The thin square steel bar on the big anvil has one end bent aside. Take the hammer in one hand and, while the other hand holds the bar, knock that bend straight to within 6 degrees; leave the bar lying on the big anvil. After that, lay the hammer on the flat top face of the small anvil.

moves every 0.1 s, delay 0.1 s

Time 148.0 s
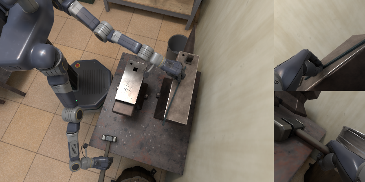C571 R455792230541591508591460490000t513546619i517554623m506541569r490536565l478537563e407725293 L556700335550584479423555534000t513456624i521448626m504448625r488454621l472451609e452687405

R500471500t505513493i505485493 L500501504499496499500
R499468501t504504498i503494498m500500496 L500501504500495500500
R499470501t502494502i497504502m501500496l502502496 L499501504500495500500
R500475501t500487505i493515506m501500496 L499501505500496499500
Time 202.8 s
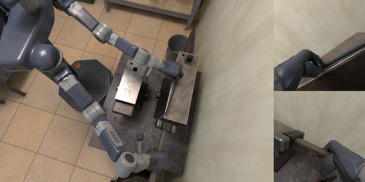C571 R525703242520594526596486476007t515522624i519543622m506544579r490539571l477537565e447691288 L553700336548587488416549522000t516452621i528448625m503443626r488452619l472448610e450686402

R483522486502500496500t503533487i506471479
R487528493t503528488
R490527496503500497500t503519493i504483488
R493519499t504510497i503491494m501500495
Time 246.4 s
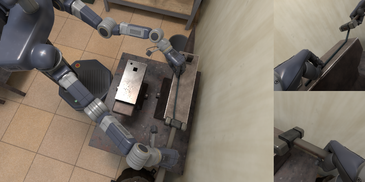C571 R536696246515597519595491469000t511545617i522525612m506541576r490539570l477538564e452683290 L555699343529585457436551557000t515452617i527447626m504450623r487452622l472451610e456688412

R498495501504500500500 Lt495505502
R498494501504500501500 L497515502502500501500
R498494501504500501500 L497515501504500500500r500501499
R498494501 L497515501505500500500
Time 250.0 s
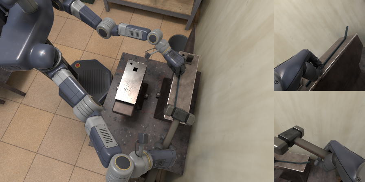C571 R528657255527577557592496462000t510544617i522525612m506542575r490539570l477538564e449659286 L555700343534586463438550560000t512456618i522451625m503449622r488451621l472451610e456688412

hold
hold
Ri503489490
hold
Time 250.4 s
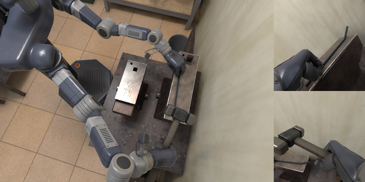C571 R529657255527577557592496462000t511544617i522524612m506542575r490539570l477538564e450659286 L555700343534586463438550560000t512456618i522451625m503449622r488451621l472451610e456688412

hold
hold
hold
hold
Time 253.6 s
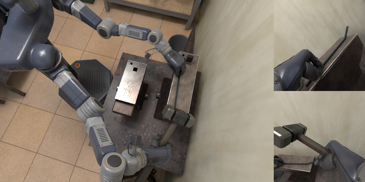C571 R525654259531569566591498459000t513548616i521526613m506541571r490539567l477538563e450667286 L555700343534586463438550560000t511458619i522453625m503449622r488451621l472451610e456688412

R510508493481504494500t505506498i503490492e502525502 Lm500501503e500502501
R525556479470503498500e501540504
R538610464462501505500e499554509
R527630469462501509500e492572517 Lt501498500m500503501
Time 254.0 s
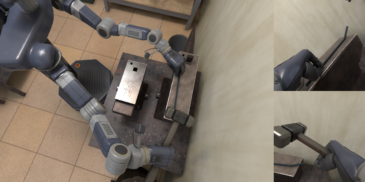C571 R532671251536586535589480460000t513548616i522526613m506541571r490539567l477538563e451677287 L555700344534586462438551560000t511458619i522453625m503446624r488450622l472451610e456688412

R505613488466501508500e482581524
R492596501469500506500e472577529
R494547504486500504500i502490492m500500497r500500497e484536515
R502483505509497502500m500500497l500503490e507481493 L498528499r500500499l500496500
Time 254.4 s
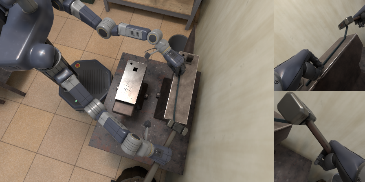C571 R535713243530595493589470467000t513549616i522526613m507541568r491537570l482536571e445708296 L555700344534586463438550560000t511457620i522453625m503446624r488449622l472451610e456688412

R511434505520496498500r499501495e518444481 L500529499m501503501
R502391511529499494500m500500497r500500497l501501496 Lr500502499
R476352530540501490500m501500495r501501495l501501495 Lt500497499r500502499
R462373536537499492500 L496525503m499497503r500501499
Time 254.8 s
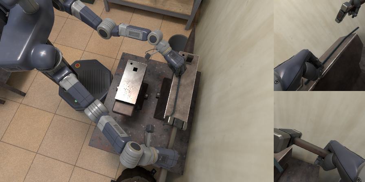C571 R536681248534590528589478460000t512549616i521526613m505539574r490537568l478538564e450689290 L555701343534587463438550560000t512459621i522453625m504452622r487445622l472448610e455689412

R477434521521499495500
R495487504509499500500 L499524501502500505500t500498499r501502499
Lt501497498i499502499r501502499
L498522500t501496499
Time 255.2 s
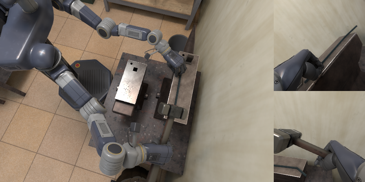C571 R528656257539578548588483456000t513549616i521526613m506539574r490537568l478538564e451674287 L555701344534587464438550560000t512457619i522452625m504451624r487440622l472447610e455689412

R498495502 Lt501496500m500499501r501502499
Lt502495501
R499499500 Lt502496501r501502499
R500503497501500500500 Li499501499
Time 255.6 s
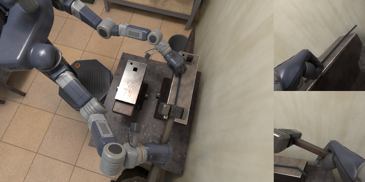C571 R528656257539578549589483457000t513548616i521526613m506539574r490537568l478538564e451674287 L555702344533587464437549560000t512455620i522452625m504449624r487438622l472447610e456688412

R501510493498501499500 Lt503497501r501502499
R502518489495501497500 Lt503497501
R503526485492501495500 Lr500501499
R504533481489501494500 Lm501502500
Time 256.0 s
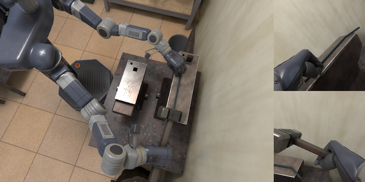C571 R529663253542581541587476458000t513548616i522526613m506539574r490537568l478538564e451678287 L555701344533587463437549560000t512453621i521450625m503448624r488438622l472447610e456688412

R504537480488501494500 L498522499t504497501
R504538480487502493500
R504537480487502493500
R504538480488501494500t505507497i502492493 Lr500501500
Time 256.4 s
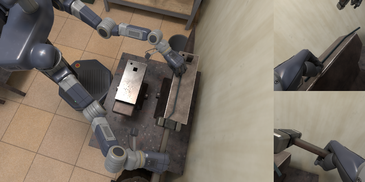C571 R531681243551584520583458464000t513548616i522525613m506539574r490537568l478538564e448693290 L555702344533587463437549560000t512451621i521449626m504447625r487437621l472447610e456688412

R504538482490501494500
R503538486493501495500
R503536492496501497500i501494496
R503535497500501498500
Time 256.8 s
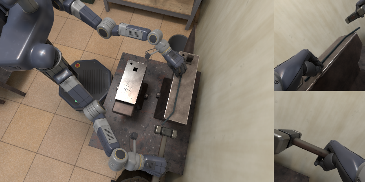C571 R533700235557582504579446472000t513548616i522524611m506539574r490537568l478538564e444705293 L555702344533587463437549560000t512451622i521449626m504447625r487437622l472447610e456688412

R502534500502501499500
R502533501i503490492
R502529504 L497520499
R503522510505500500500 L497515499501501502500
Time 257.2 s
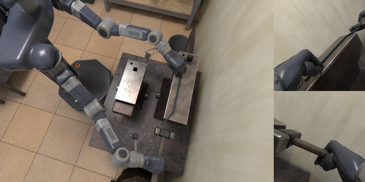C571 R535716234558581501578444473000t513549615i521526613m506539574r490537568l478538564e442713298 L555702344533587463437549560000t512451622i521449626m504447625r487437622l472447610e456688412

R504511516 L498508500
R505500519505500501500 L498499500501500501500
R504494519 L496490501
R501493517 L492481503500500499500
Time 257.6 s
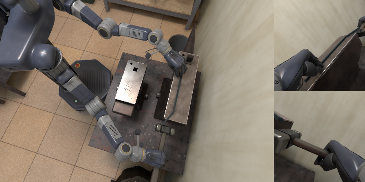C571 R537722241558581501579444473000t513549615i522526613m506539574r490537568l478538564e441718302 L555701344532588464437548561000t512453622i521450625m504446626r487438621l472447610e456688412

R499493512 L488473505499500498500
R498493506 L483472506t504496499m500505498
L483474506t504495499i499504498
R498495501 L487482505r500501500
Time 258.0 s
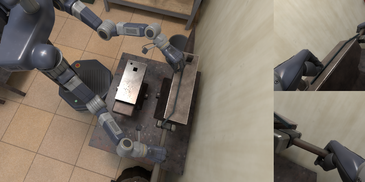C571 R538722245558581502579444473000t513548615i522526613m506539574r490537568l478538564e441720305 L550690345533587464438549561000t512453623i521450625m504447626r487438621l472447610e455691411

L491489503t504496499
L495495502t503502500i501500500m501503499r501500500
Lm500502499r501500500
Lm500502499r500499500
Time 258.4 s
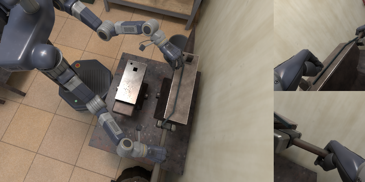C571 R538722245558581502579445473000t513548615i522526613m506539574r490537568l478538564e441720305 L548686346533587464437549561000t512454623i521450625m504447626r488439621l472447610e454692411

Ri502492494 Lt502501500
Lt502500500
hold
Rt505506498i502490492 Lt502498499i500503499m500502499
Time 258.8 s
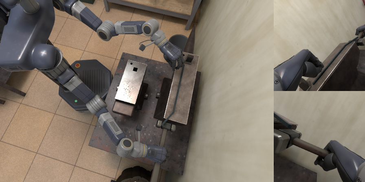C571 R538722245558581502579445473000t513549615i521527614m506539574r490537568l478538564e441720305 L548686346533587464437549561000t512455622i522451625m503447626r488438621l472447610e454692411

Lt507499500i502494502m501500500
Lt529487494i504463504m499482506r499491502l499497500
Lt543474482i508431492m499442504r498473504l492482502
Lt540462468i507421472m500419488r496437491l486460496
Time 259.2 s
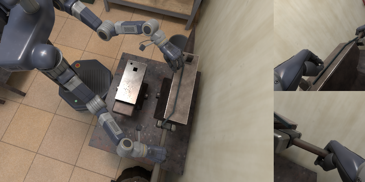C571 R538722245558581502579445473000t513548616i521526613m506539574r490537568l478538564e441720305 L548686346533587464437549561002t532448620i526427630m503435631r487432623l471445610e454692411

Lt517459460i501445470m502426471r496431475l488445483
Lt500468468i497475480m502463478l495454478
Lt495481481i497493493m501486488l499475484
Ri502491493 Lt496492493i499497496m500493493r500494493l502491492
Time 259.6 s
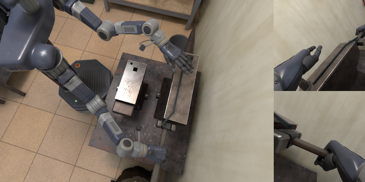C571 R538722245558581502579445473000t513548616i521526613m506539574r490537568l478538564e441720305 L548686346533587464437549561030t559402577i528360601m504353609r483359602l458385593e454692411

Lt496496498i500497497m500494494r500497497l502495495
R498491502504500499500 L498501501500501499500t498498500i499498497l502496495
R499487502504500498500 L499505501499501498500t499499501m500498497
R501484502504500498500 L501512502498503496500t500500502
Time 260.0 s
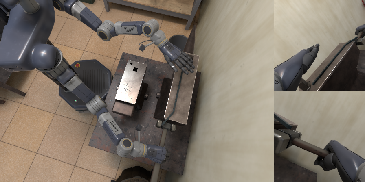C571 R538721245559581502578444473000t513548616i521526613m506539574r490537568l478538564e441720305 L548687346533587463438550561029t555396573i527358599m504346602r482355597l460378586e454692411

R501483501 L503519502497505493500t500500501
R502482500 L504526501497506492500m500499498
R504483499 L504531501497506491500t501500500i501498497m500499498
R506484498 L502530502497504493500m500498497
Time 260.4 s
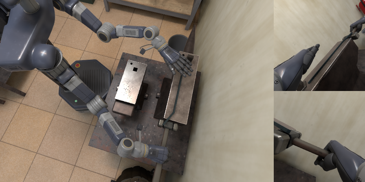C571 R540716245560580502577443473000t513548616i521526613m506539574r490537568l478538564e443718304 L550697345539582457449558563027t556396575i526359600m504349605r482355597l460377585e452698413

R507486498 L500528502498502497500
R507487499 L499520501m500497496
R507489499 L498514501t499500500i500497497
R504491500 L497506501
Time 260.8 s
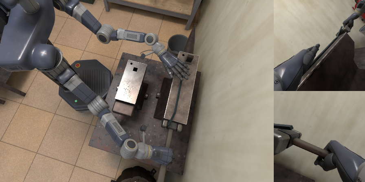C571 R545712243560580502577443473000t513548616i522526613m506539574r490537568l478538564e445714302 L551709345541579454453561564027t556396574i527359600m504349606r482355597l460377585e450704415

Li500497496
R497494501 L498498501i500498497
Li500500499
Li500501501
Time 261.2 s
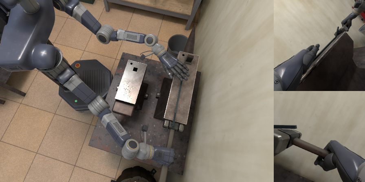C571 R546711243560580502577443473000t513548616i522526613m506539574r490537568l478538564e446712302 L551710345541579454453561564029t555396574i527356596m504349606r482355597l460377585e450704415

hold
R497494501
R496492500 L498498501
hold
